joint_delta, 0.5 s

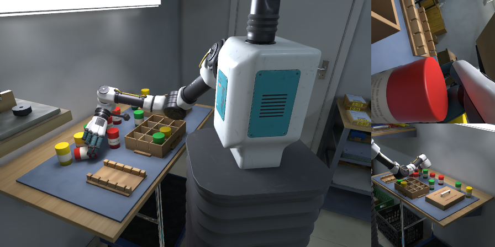R joints 26 36 73 90 -90 -111, 508 -324 39, 45 30 -84, -18 95 25, 47, tips 15 15 124, 24 77 125, 6 77 126, -10 40 66, -21 39 60. Torso joints 446. Base. Camera 223 547 603, -10 -88 -46, -99 11 1

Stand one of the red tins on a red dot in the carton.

R500500500500500500483t501519497i499492499m500492497r500500497l501501496 B500500500
